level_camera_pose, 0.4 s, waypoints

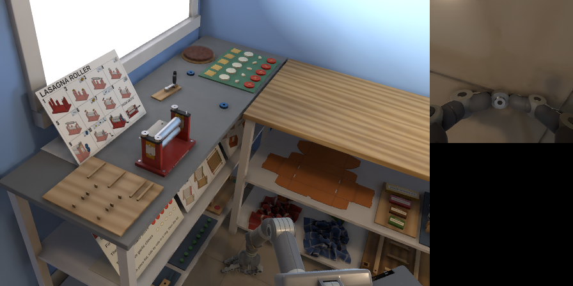R 315 1866 1270, -2 100 0, -99 -2 17, 21, tips 0 -25 158, 30 125 157, 0 19 161, -30 120 161. Base. Camera 1870, 5 62 79, 100 -8 0
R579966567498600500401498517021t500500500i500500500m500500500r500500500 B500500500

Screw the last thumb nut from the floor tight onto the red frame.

R579967567498600500401498517005t500502498i500492506m500495497r500495504
